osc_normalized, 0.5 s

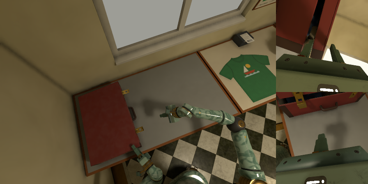R 703 -96 171, 39 50 -77, 91 -34 24, 0. L 632 177 145, 98 12 -14, 12 13 98, 55. Base. Camera 560 114 1110, 38 -16 -91, -53 -84 -7

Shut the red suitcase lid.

[0.000, 0.000, 0.000, 0.000, 0.000, 0.000, 1.00, -0.030, -0.014, -0.074, 0.060, -0.035, 0.001, 0.02, 0.000, 0.000, 0.000]
